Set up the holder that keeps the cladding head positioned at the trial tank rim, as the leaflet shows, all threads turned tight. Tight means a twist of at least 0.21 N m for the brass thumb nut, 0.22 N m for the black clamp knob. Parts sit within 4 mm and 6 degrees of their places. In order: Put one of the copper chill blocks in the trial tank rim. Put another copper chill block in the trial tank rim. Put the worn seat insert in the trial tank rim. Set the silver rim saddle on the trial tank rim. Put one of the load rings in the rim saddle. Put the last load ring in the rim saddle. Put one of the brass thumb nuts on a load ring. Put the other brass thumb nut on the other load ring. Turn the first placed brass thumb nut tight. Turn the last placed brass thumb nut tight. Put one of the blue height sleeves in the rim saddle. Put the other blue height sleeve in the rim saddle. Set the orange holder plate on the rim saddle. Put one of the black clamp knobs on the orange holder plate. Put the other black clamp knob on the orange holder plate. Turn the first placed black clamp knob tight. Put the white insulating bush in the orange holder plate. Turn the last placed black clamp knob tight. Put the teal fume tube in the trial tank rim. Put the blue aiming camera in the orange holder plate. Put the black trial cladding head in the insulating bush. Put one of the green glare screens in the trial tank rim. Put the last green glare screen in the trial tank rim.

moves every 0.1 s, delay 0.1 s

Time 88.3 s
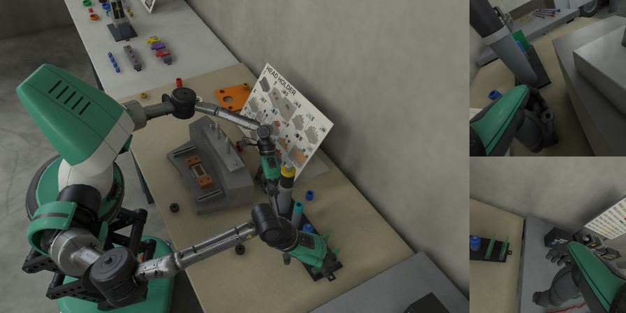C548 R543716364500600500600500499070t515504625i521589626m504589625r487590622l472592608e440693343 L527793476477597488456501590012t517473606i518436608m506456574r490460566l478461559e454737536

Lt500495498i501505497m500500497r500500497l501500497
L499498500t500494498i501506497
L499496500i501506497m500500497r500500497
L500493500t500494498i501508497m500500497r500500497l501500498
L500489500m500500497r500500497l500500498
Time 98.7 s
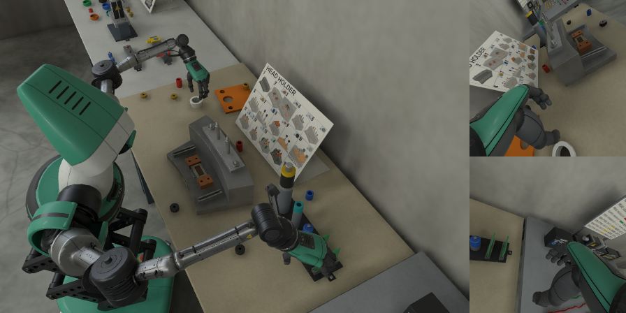C548 R543716364500600500600500499070t515504625i521589626m504589625r487590622l472592608e440693343 L458764586495600496429500570050t515486624i524421626m506421625r490460566l478461560e373727565

L454522540503492498500
L459520536503493499500
L464518531502493499500
L470515526502494499500
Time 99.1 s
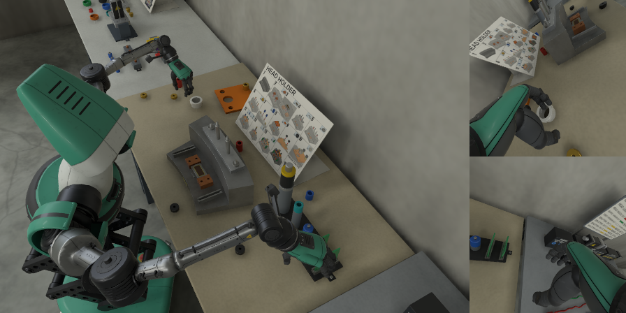C548 R543716364500600500600500499070t515504625i521589626m504589625r487590622l472592608e440693343 L441773602498600498421500562050t515486624i524421626m506421625r490460566l478461560e365728563

L475512521502495499500
L482509515
L488506511501498500500
L494503506
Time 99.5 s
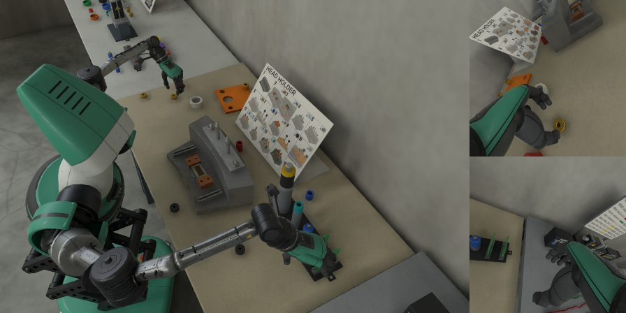C548 R543716364500600500600500499070t515504625i521589626m504589625r487590622l472592608e440693343 L432778610500600500418500557050t515486624i524421626m506421625r490460566l478461560e364729562

hold
hold
hold
L501503499500499500500
L503507499
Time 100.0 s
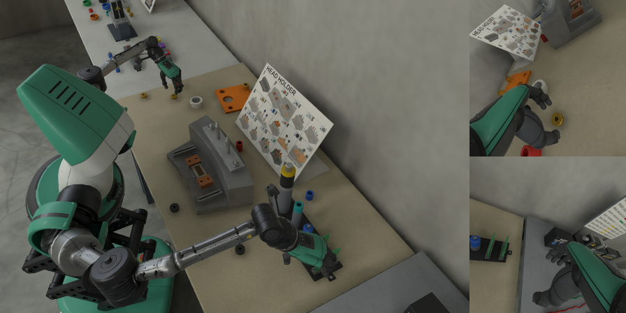C548 R543716364500600500600500499070t515504625i521589626m504589625r487590622l472592608e440693343 L431778612500600500417500556050t515486624i524421626m506421625r490460566l478461560e363729562

L503512499
L503515499
L502516500
L501513500t500496500i500503500m500503500
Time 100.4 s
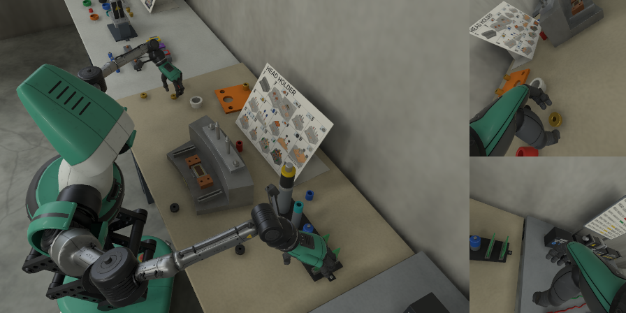C548 R543716364500600500600500499070t515504625i521589626m504589625r487590622l472592608e440693343 L432784611500600500417500556050t515486624i524421626m506421625r490460566l478461560e364731562

L500510500t500491500i500509500m500509500
L500507500t500487500i500512500m500512500
Lt500489500i500513500m500512500
Lt500490500m500511500
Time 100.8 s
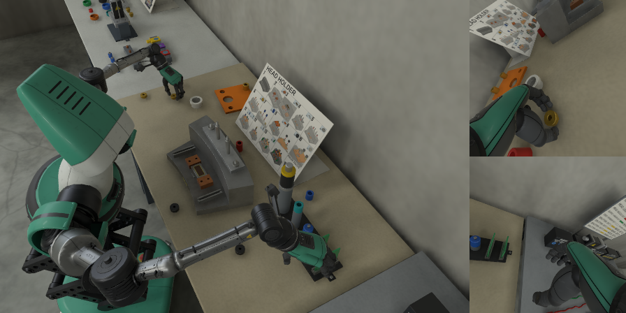C548 R543716364500600500600500499070t515504625i521589626m504589625r487590622l472592608e440693343 L432788611500600500417500556030t515476624i524431626m506431626r490460566l478461560e364731562

Lt500503500i500506500m500500499
L499500500t501488497i499506498m500506497r500500499l500500499
Lt503473491i498512496m499512494r500500497l501500497
Lt504467488i498513495m499514494
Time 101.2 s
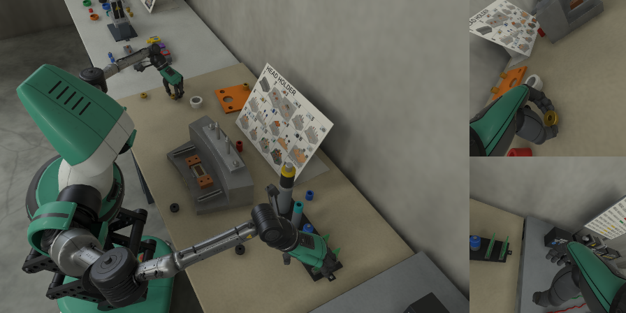C548 R543716364500600500600500499070t515504625i521589626m504589625r487590622l472592608e440693343 L432788611500600500417500556025t515475625i524436626m506434625r490460566l478461559e364731562

Li498514495r500500497l501499497
Lt504468488i497517494m500516494r500500497l501500497
Ll500500498
Lt504467487m500517493r500500497l500500498
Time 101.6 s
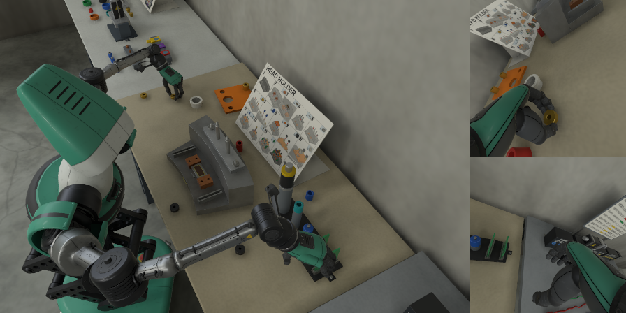C548 R543716364500600500600500499070t515504625i521589626m504589625r487590622l472592608e440693343 L432788611500600500417500556023t515473624i524436626m506434625r491460562l479461555e364731562

hold
L500498500t504468487m500516493r500500497l500499498
L500496500
L500493500
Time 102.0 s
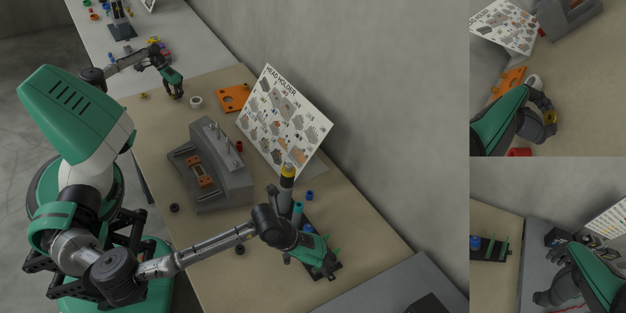C548 R543716364500600500600500499070t515504625i521589626m504589625r487590622l472592608e440693343 L432787611500600500417500556023t515473624i524436626m507434625r491460558l479460553e364731562

L500490499t503469488i497516494r499499498l500499498
L500485496
L501480492500501500500e494499497
L503476482500503500500t503470489m499515494r500498499e490499495
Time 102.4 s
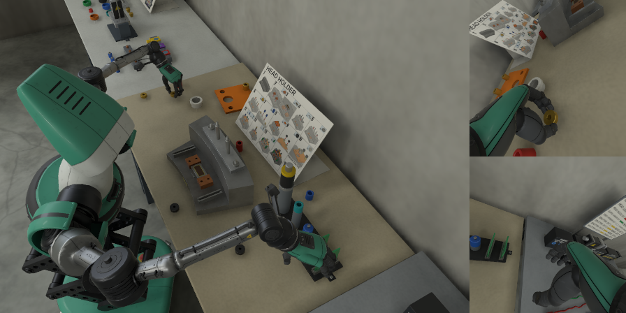C548 R543716364500600500600500499070t515504625i521589626m504589625r487590622l472592608e440693343 L432782610500600500417500556023t515473624i524436625m507434625r490459557l478459551e363730561

L505476471500505500500
L508476458500507500500
L510476448499508500500
L511475440499509500500
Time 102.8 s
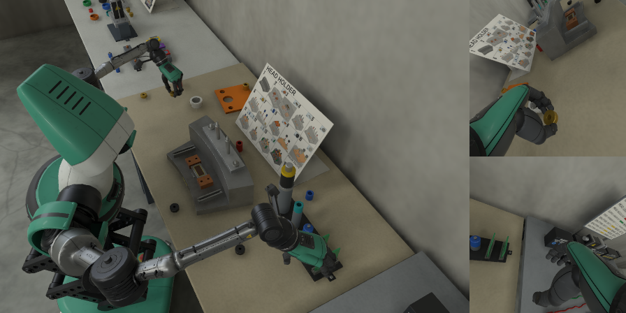C548 R543716364500600500600500499070t515504625i521589626m504589625r487590622l472592608e440693343 L435772594500600501422499563023t515473624i523436625m506434625r490457556l478459551e356729558

L512475435499509500500
L513474433499510500500
L514473432499510500500e493501495
L516472433499510500500
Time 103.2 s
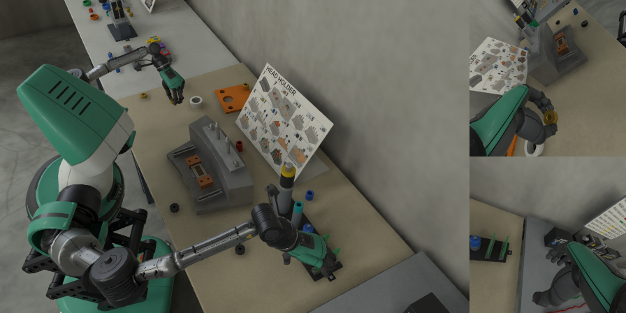C548 R543716364500600500600500499070t515504625i521589626m504589625r487590622l472592608e440693343 L439762568500600501431499573023t515473624i523436625m506434625r490457556l478459551e351728554

L519472434499510500500
L523473435499510500500
L528472437499510500500
L531472439498510499500e540497523
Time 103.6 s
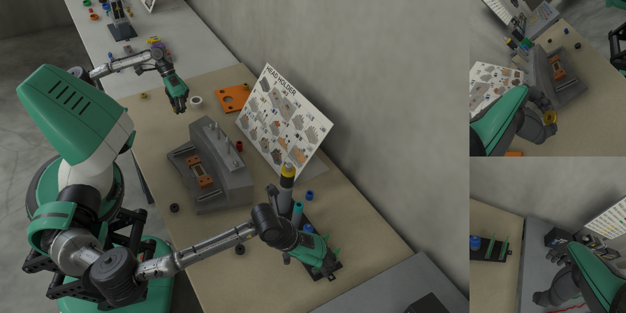C548 R543716364500600500600500499070t515504625i521589626m504589625r487590622l472592608e440693343 L447751542499600502442498581023t515473624i523436625m506434625r490457556l478459551e357726558

L534472440498510499500
L538472442499509499500
L541472444499509500500
L544472447499510500500
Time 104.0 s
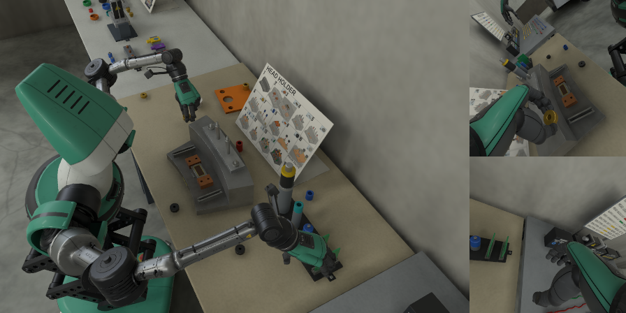C548 R543716364500600500600500499070t515504625i521589626m504589625r487590622l472592608e440693343 L461740518500600501453499588023t515473624i523436625m506434625r490457556l478459551e380723567

L547473449499510500500
L550475451499510499500
L551477451499510499500
L551483452500509499500
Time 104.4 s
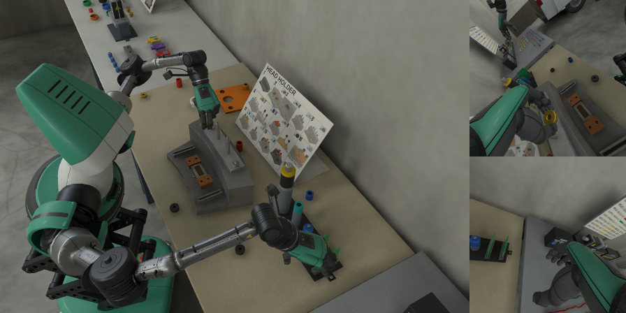C548 R543716364500600500600500499070t515504625i521589626m504589625r487590622l472592608e440693343 L480730498499600500467500594023t515473624i523436625m506434625r490457556l478459551e416721565

L552493452500509499500e570493469
L547507457500509499500
L537521466500508499500
L525531478500505499500
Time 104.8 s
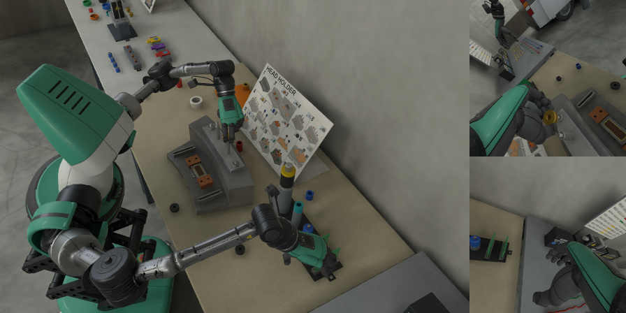C548 R543716363500600500600500499070t515504625i521589626m504589625r487590622l472592608e440693343 L498732480499600501479499598023t514473624i523436625m506434625r490457556l478459551e439720553

L515533488
L507529495
L502522499
L500514500
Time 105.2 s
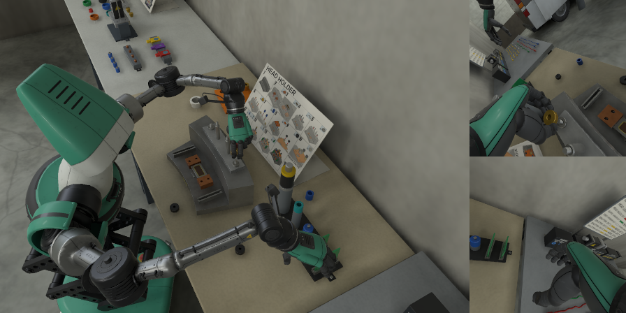C548 R543716364500600500600500499070t515504625i521589626m504589625r487590622l472592608e440693343 L502743476499600500480499598023t514473624i523436625m506434625r490457556l478459551e441724552

hold
hold
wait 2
Lt504469488i498516495l500499500
L500501500500501499500
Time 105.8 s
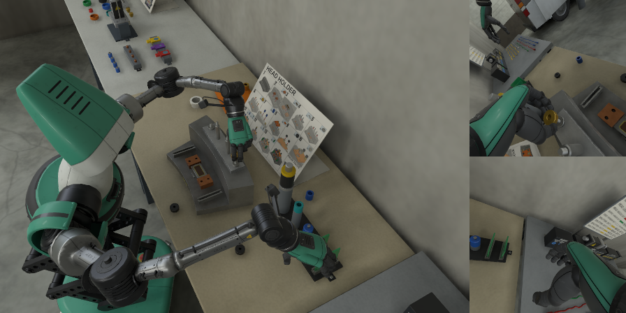C548 R543716364500600500600500499070t515504625i521589626m504589625r487590622l472592608e440693343 L502745476500600500480500598023t514473624i523436625m506434625r490457556l478459551e440725552

L500503501499501499500
L500505501499501499500
L500505501499501499500t504470489
L500505500
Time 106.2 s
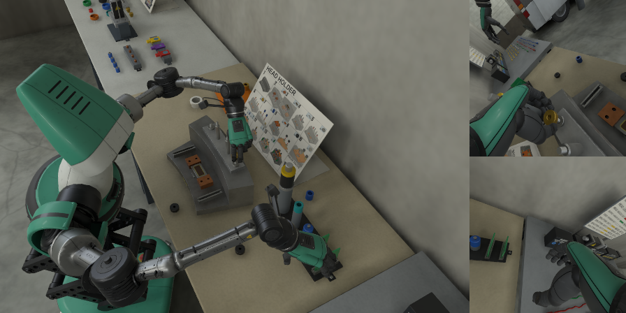C548 R543716364500600500600500499070t515504625i521589626m504589625r487590622l472592608e440693343 L502747477501600499481501598023t515473624i524436626m506434625r490457556l478458551e440726553

L500505500
L499505500
L499504500t504471489i497515494
L499505500
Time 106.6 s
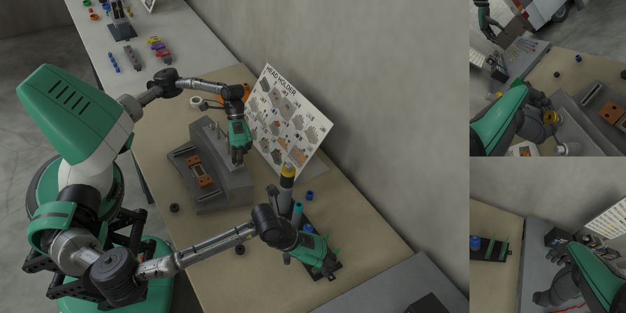C548 R543716364500600500600500499070t515504625i521589626m504589625r487590622l472592608e440693343 L502749477501600499482501598023t515473624i524436626m506434625r490457556l478458551e439726553

L500506500
L500506500
Lt504469488i498516495
hold
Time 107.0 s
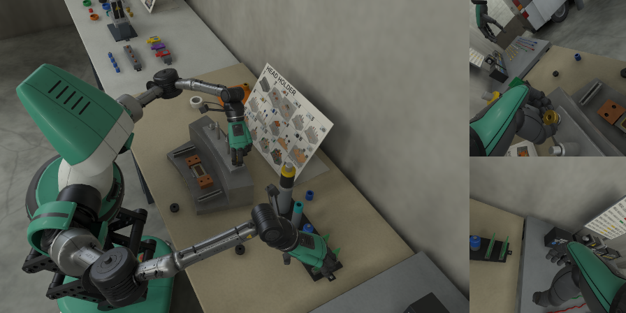C548 R543716364500600500600500499070t515504625i521589626m504589625r487590622l472592608e440693343 L502751477502600499482501598023t515473624i524436625m506434625r490457556l478458551e439727553

hold
L500500500t502483495i498509497m500508497
L499498500t500501500i499500500m500501500
L499497500i499499500m500499500
L500497500t500501500i500499500m500499500
L500497500t500501500i500498500m500498500
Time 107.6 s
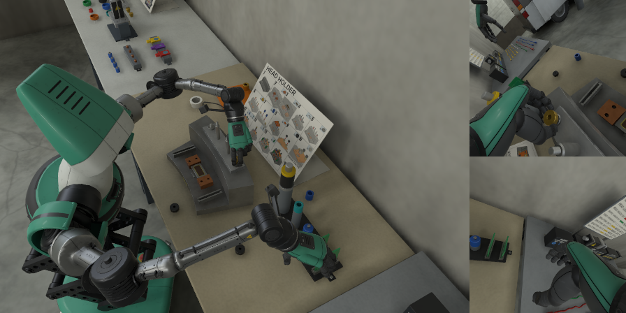C548 R543716364500600500600500499070t515504625i521589626m504589625r487590622l472592608e440693343 L502751477501600499482501598027t515475624i524434626m506432626r490457556l478458551e439727553

Lt500502500i500498500m500498500
Lt500508499i500492499m500492499r500500503l501502502
Lt500507500r500501504l500501503
Lt500504500i500494500m500495500r500502507l501502506
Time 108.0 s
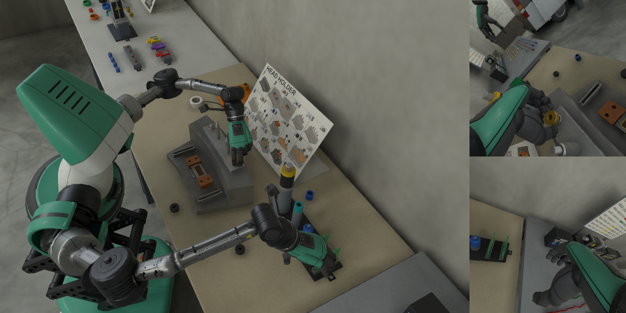C548 R543716364500600500600500499070t515504625i521589626m504589625r487590622l472592608e440693343 L502750477501600499482501598037t515480624i524428625m506427625r490458558l478459552e439727553

Lm500499500l500501504
L499497500r500500503
L499494500r500500502l500500502e499495501
L500488500r500500502
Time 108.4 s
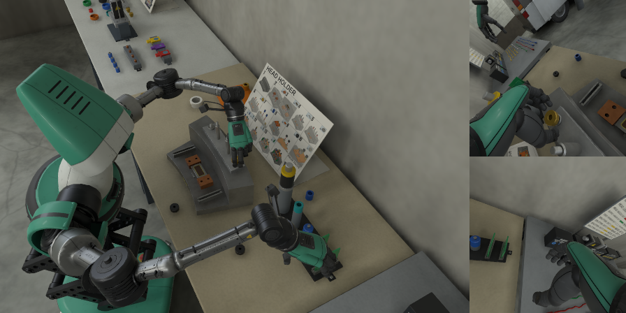C548 R543716364500600500600500499070t515504625i521589626m504589625r487590622l472592608e440693343 L502749477501600499482501598043t515482624i524424626m506424625r490459563l478460557e439726553

L501485501
L505482506r500500502l500500501
L510483512
L519489522
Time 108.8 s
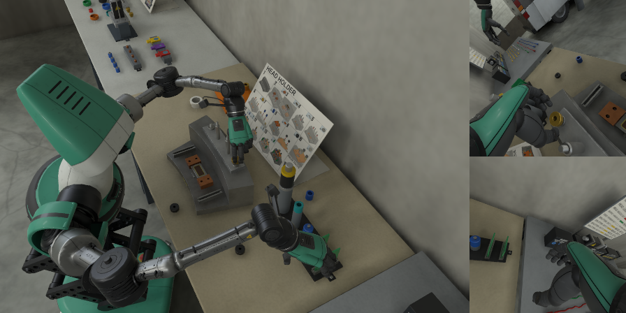C548 R543716364500600500600500499070t515504625i521589626m504589625r487590622l472592608e440693343 L504743478502600499482501598042t515482624i524424626m506424625r490459566l478460558e440724552

L526498531l501501501
L530504536
L530506535501500501500
L526506531
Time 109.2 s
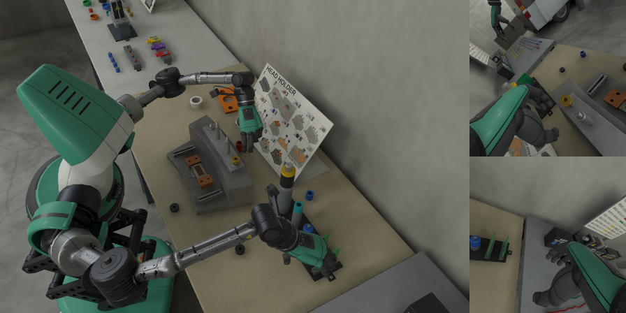C548 R543716364500600500600500499070t515504625i521589626m504589625r487590622l472592608e440693343 L514743490501600499482502598042t515482624i524424626m506424625r490459566l479461560e443724549

L521505525e509496492
L515504519
L511502513
L506502507
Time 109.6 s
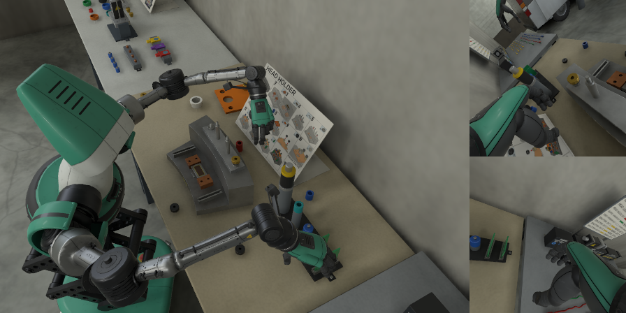C548 R543716364500600500600500499070t515504625i521589626m504589625r487590622l472592608e440693343 L522745499500600499482501598042t515482624i524424626m506424625r490459566l479461560e446723547

hold
hold
hold
L499499500 B500499502
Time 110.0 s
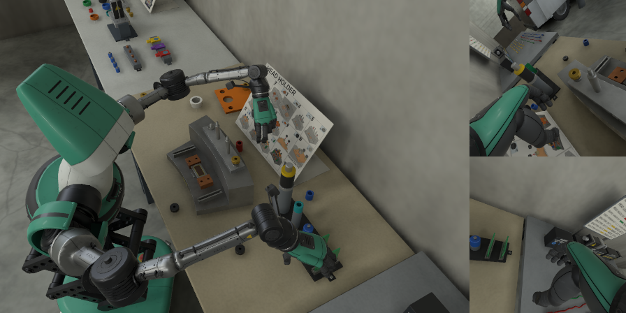C548 R543716364500600500600500499070t515504625i521589626m504589625r487590622l472592608e440693343 L524745500500600500482500598042t515482624i524424626m506424625r490459566l479461560e446723546

B501496509
B501491520
B502486531
B503482542
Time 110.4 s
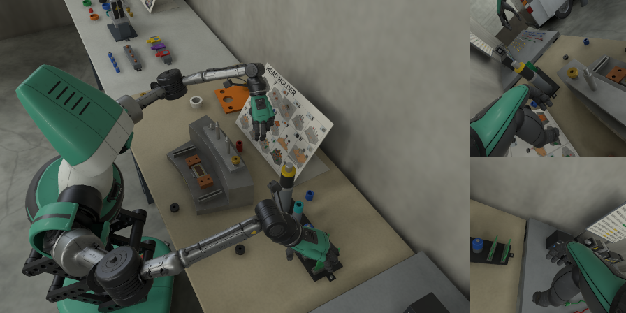C548 R547716369500600500600500504070t515504625i521589626m504589625r487590622l472592608e445693343 L521745505500600500477500597042t515482624i524424626m506424625r490459566l479461560e441723547

B505478553
B505474562
B506470570
B507467576
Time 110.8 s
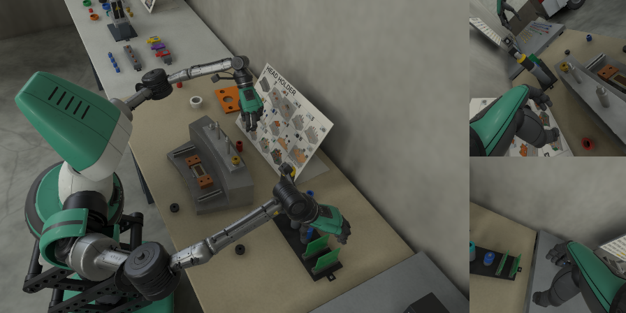C548 R558716389500600500598500520070t515504625i521589626m504589625r487590622l472592608e462693347 L510745519501600500461500592042t515482624i524424626m506424625r490459566l479461560e425723547

B507465581
B507464584
B508463586
B508463586
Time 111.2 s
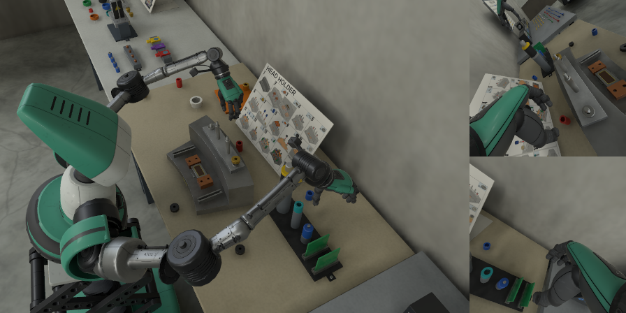C548 R568716419500600500591500542070t515504625i521589626m504589625r487590622l472592608e484693356 L491745534501600500441500581042t515482624i524424626m506424625r490459566l479461560e402723542

B508464584
B507466580
B507468574
B506471568
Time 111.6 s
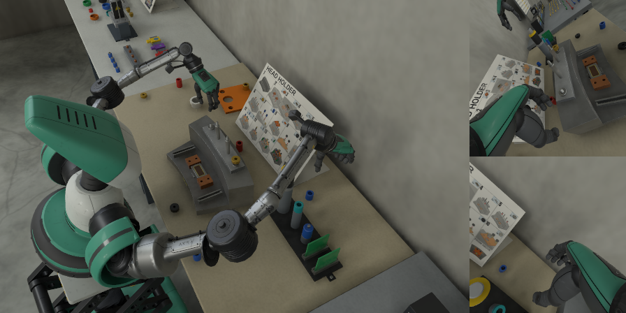C548 R571716450500600500579500562070t515504625i521589626m504589625r487590622l472592608e503693370 L470745545501600500424500566042t515482624i524424626m506424625r490459566l479461560e381723533

B505474560
B504479551
B503483540
B502488529
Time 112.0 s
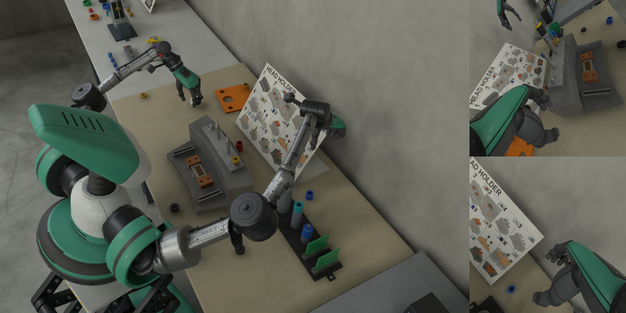C548 R569716471500600500569500573070t515504625i521589626m504589625r487590622l472592608e514693381 L455745549501600500416500554042t515482624i524424626m506424625r490459566l479461560e369723525

B501492517
hold
hold
hold
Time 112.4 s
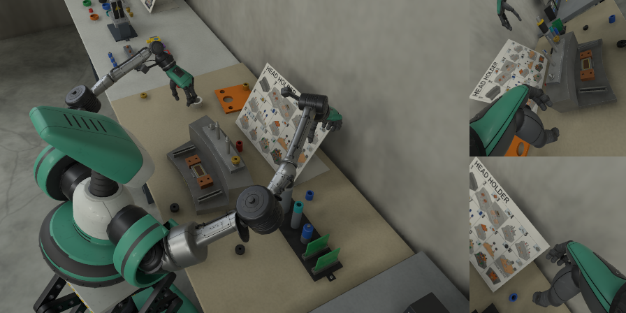C548 R568716475500600500567500575070t515504625i521589626m504589625r487590622l472592608e516693384 L452745550501600500414500551042t515482624i524424626m506424625r490459566l479461560e367723522

hold
hold
L496502504500496500500t500502500i500498500m500498500
L491505509500491500500t500504500i500496500m500496500
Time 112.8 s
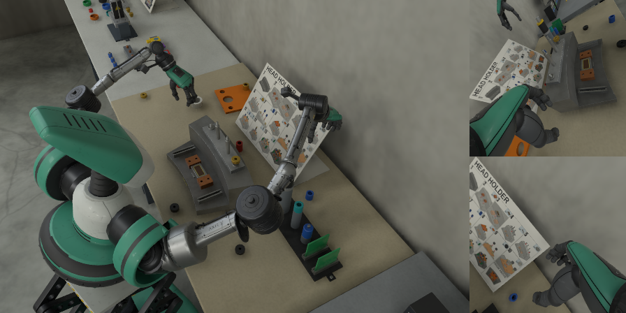C548 R568716475500600500567500575070t515504625i521589626m504589625r487590622l472592608e516693384 L452745550501600500413500550043t515482624i524424626m506424625r490459566l479461560e366723522

L484509516500484500500
L479511521500479500500
L474514526500474500500
L470516531500470500500
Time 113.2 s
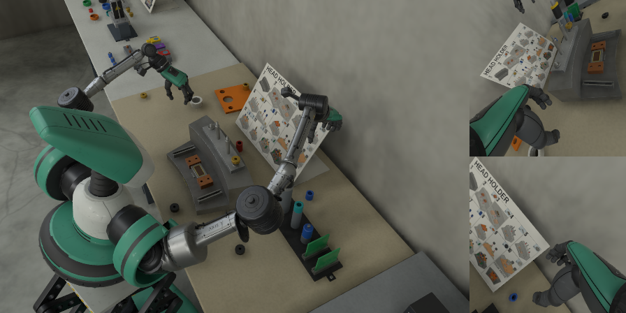C548 R568716475500600500567500575070t515504625i521589626m504589625r487590622l472592608e516693384 L445750559500600500403500524050t515485624i524421626m506421625r490459566l479461560e357725521

L465519536500464500500
L460522540500460500500
L458524542501458500500
L458524543501458500500e474499489
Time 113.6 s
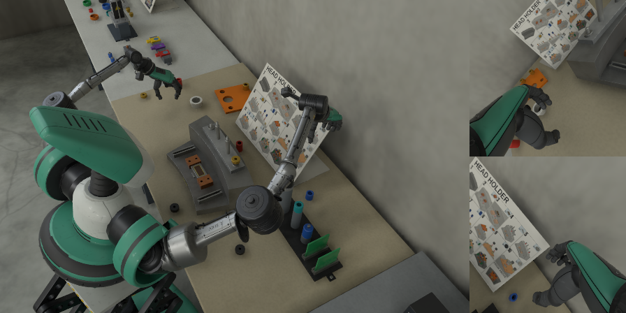C548 R568716475500600500567500575070t515504625i521589626m504589625r487590622l472592608e516693384 L430759575500600500404500472050t515486624i524421626m506421625r490459566l479461560e343727517

L459524543501458500500e481498491
L459523543500457500500
L460523542500458500500
L461523541501460501500
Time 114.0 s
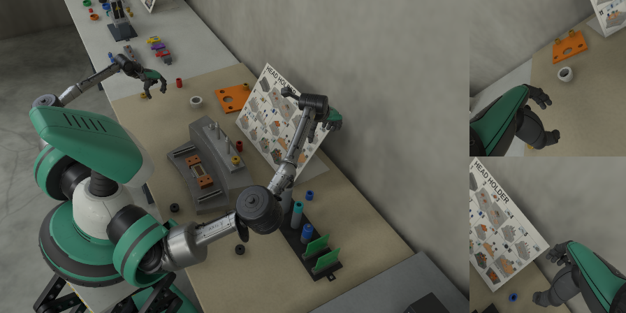C548 R568716475500600500567500575070t515504625i521589626m504589625r487590622l472592608e516693383 L414768592501600499436500423050t515486624i524421626m506421625r490459566l479461560e338727515

L465520537501464501500
L470517532501468501500
L475514526500473501500
L480511521500478501500
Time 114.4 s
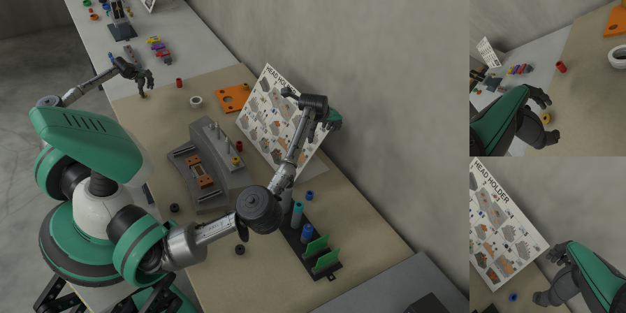C548 R568716475500600500567500575070t515504625i521589626m504589625r487590622l472592608e516693383 L401776606500600499476500403050t515486624i524421626m506421625r490459566l479461560e341729516

L486508515501485500500
L490506510501490500500
L495503505501494501500
L498501502
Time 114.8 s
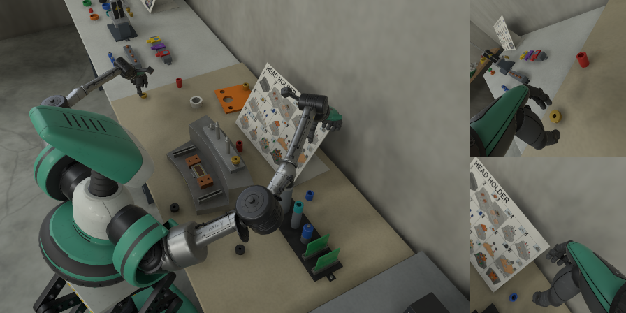C548 R568716475500600500567500575070t515504625i521589626m504589625r487590622l472592608e516693383 L397778611500600500493500400050t515486624i524421626m506421625r490459566l479461560e344730517

hold
hold
hold
L500503502
L500507505499501499500
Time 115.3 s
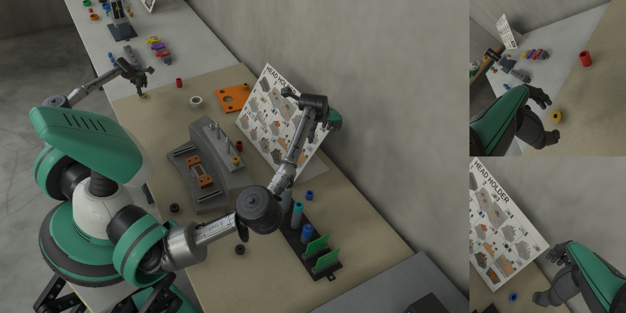C548 R568716475500600500567500575070t515504625i521589626m504589625r487590622l472592608e516693383 L397779611500600500493500400050t515486624i524421626m506421625r490459566l479461560e344730517

L500512508
L499514508
L499515505
L499514501t500496500i500503500m500503500
